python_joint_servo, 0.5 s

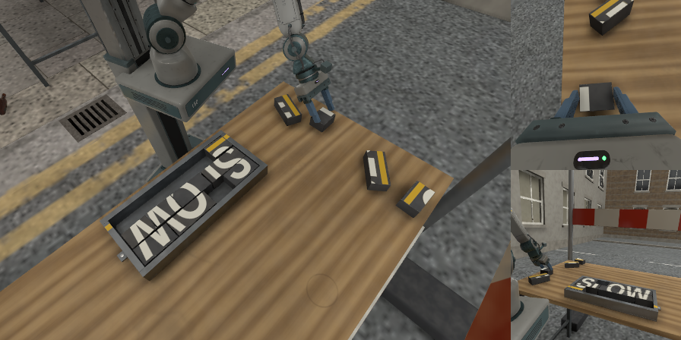R joints -48 41 -38 124 3 -10 38, 587 77 52, 60 -17 -78, -28 -96 0, 65. Torso joints 543. Base. Camera 715 -597 698, -28 48 -83, 88 47 -2
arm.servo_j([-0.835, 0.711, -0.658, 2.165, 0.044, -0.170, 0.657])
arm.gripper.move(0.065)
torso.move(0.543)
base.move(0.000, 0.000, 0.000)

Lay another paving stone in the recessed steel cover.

arm.servo_j([-0.826, 0.480, -0.749, 2.244, -0.037, -0.076, 0.555])
arm.gripper.move(0.053)
